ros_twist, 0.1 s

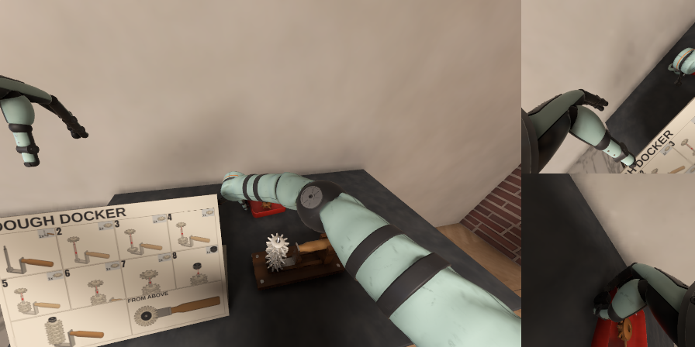R 692 -38 20, -2 -23 -97, 100 -7 0, 14, tips 12 20 104, 13 56 105, 5 38 53. L 489 275 396, 0 0 -100, -100 0 0, 81, tips 13 10 103, 18 -89 104, 3 -90 105. Base. Camera 186 -11 531, 81 -13 -58, -14 -99 3

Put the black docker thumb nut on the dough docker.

right_twist: {linear: {x: 0.000, y: 0.007, z: 0.073}, angular: {x: 0.00, y: 0.00, z: 0.00}}
right_gripper: {position: 0.000}
right_thumb: {thumb_x: 0.000, thumb_y: 0.000, thumb_z: 0.000}
right_index: {index_x: 0.000, index_y: 0.000, index_z: 0.000}
right_middle: {middle_x: 0.000, middle_y: 0.000, middle_z: 0.000}
left_twist: {linear: {x: 0.000, y: 0.000, z: 0.000}, angular: {x: 0.00, y: 0.00, z: 0.00}}
left_gripper: {position: 0.081}
left_thumb: {thumb_x: 0.000, thumb_y: 0.000, thumb_z: 0.000}
left_index: {index_x: 0.000, index_y: 0.000, index_z: 0.000}
left_middle: {middle_x: 0.000, middle_y: 0.000, middle_z: 0.000}
cmd_vel: {linear: {x: 0.000, y: 0.000}, angular: {z: 0.00}}
